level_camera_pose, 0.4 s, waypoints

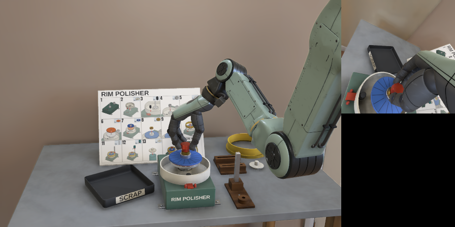R 51 478 1057, 0 100 0, -95 0 30, 21, tips 20 38 148, 26 78 150, 5 78 150, -16 73 146. Base. Camera 643, 0 34 94, 100 -1 0
R513619514500600500405500530021t500500500i500500500m500500500r500500500 B500500500

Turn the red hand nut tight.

R512619514500600500418500557006t505538484i500476491m501487495
